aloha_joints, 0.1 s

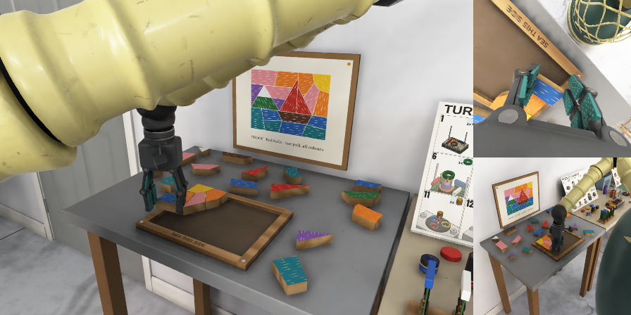R joints 117 40 52 131 -87 -62 60, 535 -113 64, 0 1 -100, -40 92 0, 55. Torso joints 653. Base. Camera 0 -597 455, 81 45 -38, 48 -87 -1
[2.041, 0.693, 0.908, 2.293, -1.516, -1.075, 1.053, 0.49, 0.653, 0.000, 0.000, 0.000]

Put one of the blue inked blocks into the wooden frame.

[2.041, 0.694, 0.907, 2.293, -1.516, -1.075, 1.043, 0.45, 0.653, 0.000, 0.000, 0.000]
